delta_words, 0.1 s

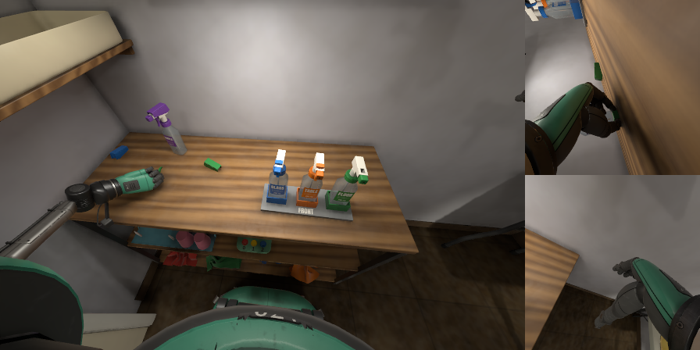R 543 193 306, 0 100 0, 28 0 96, 96, tips 15 -12 123, 21 106 124, 4 106 125, -13 107 122, -28 104 102. L -420 533 418, -6 53 84, -100 1 -7, 8, tips 15 -30 125, 15 -63 126, 7 -44 74, -10 -40 66, -21 -39 59. Base. Camera 544, -1 78 62, 100 1 0

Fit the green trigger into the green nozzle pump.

R right 0t500500500 L right 0 close 6t500497500i500504500m500500500r500500499l500499499 B500500500
